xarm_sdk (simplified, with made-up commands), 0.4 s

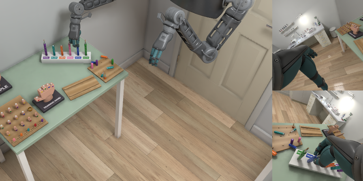R 412 -565 891, -9 -4 -100, 91 39 -10, 9, tips 15 34 124, 24 58 125, 6 58 125, -10 40 66. L 460 -3 1138, 0 0 -100, -100 0 0, 96, tips 15 12 123, 21 -106 124, 4 -106 125, -13 -107 122. Base. Camera 1612 474 2301, -58 -29 -76, -52 85 7
right.set_servo_cartesian([412.2, -564.7, 890.6, -174.3, 0.0, 113.3])
right.set_gripper_position(82)
right.move_thumb(14.6, 33.8, 124.0)
right.move_index(23.7, 58.3, 125.3)
right.move_middle(6.3, 58.0, 125.4)
right.move_ring(-9.9, 40.2, 65.8)
left.set_servo_cartesian([459.5, -2.7, 1137.9, 180.0, 0.0, -90.0])
left.set_gripper_position(850)
left.move_thumb(15.0, 12.0, 123.1)
left.move_index(21.1, -105.7, 124.2)
left.move_middle(4.0, -106.2, 125.3)
left.move_ring(-12.6, -106.9, 121.5)
base.move(0.0, 0.0, 0.0)

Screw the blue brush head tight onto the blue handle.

right.set_servo_cartesian([411.4, -564.9, 890.2, -174.2, 0.0, 79.7])
right.set_gripper_position(0)
right.move_thumb(16.5, 44.2, 120.2)
right.move_index(22.8, 53.0, 123.4)
right.move_middle(6.3, 52.7, 122.5)
right.move_ring(-9.9, 40.2, 62.8)
base.move(0.0, 0.2, 0.0)
